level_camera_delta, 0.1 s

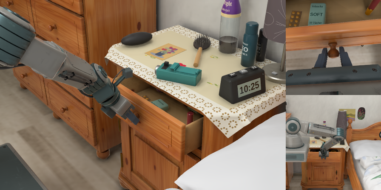R -52 684 1035, 45 82 36, 62 1 -79, 30. Camera 734, -1 50 86, 100 2 0

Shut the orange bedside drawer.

R530500525500500499490
